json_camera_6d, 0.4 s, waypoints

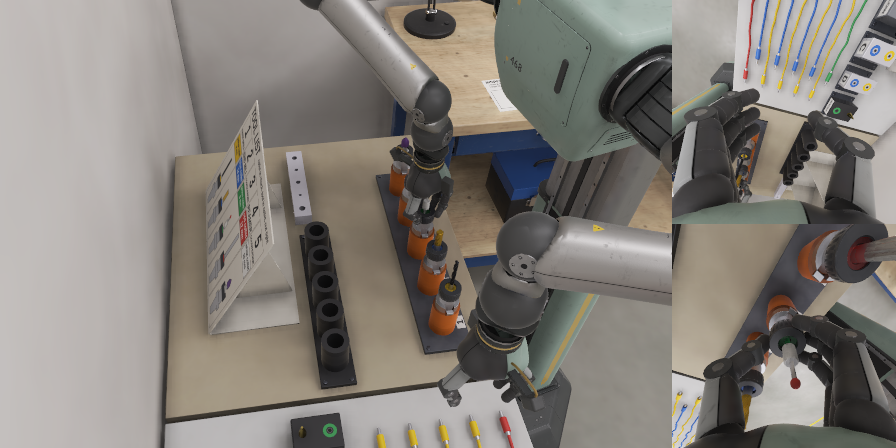R 187 -26 1302, 5 63 78, 67 -60 44, 34, tips 0 -23 144, 23 17 145, 0 29 147, -23 17 145. L 205 238 885, 0 67 75, -93 26 -24, 56, tips 0 38 145, 23 -36 146, 0 -36 147, -23 -36 146. Base. Camera 1951, 1 -67 -74
{"right": {"position": [0.187, -0.026, 1.302], "rotation": [-0.740, -0.499, 0.450, 0.670, -0.600, 0.437], "gripper": 0.034, "thumb": [0.000, -0.023, 0.144], "index": [0.023, 0.017, 0.145], "middle": [0.000, 0.029, 0.147], "ring": [-0.023, 0.017, 0.145]}, "left": {"position": [0.205, 0.238, 0.885], "rotation": [0.355, 0.699, -0.621, -0.935, 0.263, -0.238], "gripper": 0.056, "thumb": [0.000, 0.038, 0.145], "index": [0.023, -0.036, 0.146], "middle": [0.000, -0.036, 0.147], "ring": [-0.023, -0.036, 0.146]}, "base": [0.000, 0.000, 0.000]}

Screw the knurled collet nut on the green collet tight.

{"right": {"position": [0.187, -0.027, 1.304], "rotation": [0.049, -0.747, 0.663, 0.996, -0.015, -0.090], "gripper": 0.020, "thumb": [0.000, -0.004, 0.136], "index": [0.023, 0.015, 0.143], "middle": [0.000, 0.009, 0.142], "ring": [-0.023, 0.013, 0.143]}, "left": {"position": [0.205, 0.238, 0.885], "rotation": [0.355, 0.699, -0.621, -0.935, 0.263, -0.238], "gripper": 0.056, "thumb": [0.000, 0.038, 0.145], "index": [0.023, -0.036, 0.146], "middle": [0.000, -0.036, 0.147], "ring": [-0.023, -0.037, 0.146]}, "base": [0.000, 0.000, 0.000]}
